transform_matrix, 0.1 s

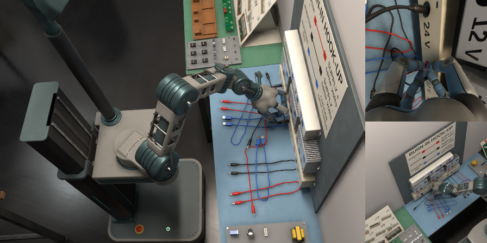R 633 146 109, 61 0 -79, 56 -71 43, 13, tips 0 -18 155, 14 0 153, 0 14 154, -15 0 154. Base. Camera 469 -580 1377, -15 48 -87, 99 3 -16
matrix: 0.558 0.561 0.612 0.633 0.708 -0.706 0.002 0.146 0.433 0.432 -0.791 0.109; gripper: 0.013; thumb: 0.000 -0.018 0.155; index: 0.014 0.000 0.153; middle: 0.000 0.014 0.154; ring: -0.015 0.000 0.154
base: 0.000 0.000 0.000

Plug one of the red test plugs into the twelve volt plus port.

matrix: 0.477 0.494 0.727 0.625 0.712 -0.702 0.010 0.146 0.515 0.513 -0.687 0.103; gripper: 0.030; thumb: 0.000 -0.025 0.158; index: 0.024 0.000 0.158; middle: 0.000 0.024 0.158; ring: -0.025 0.000 0.158
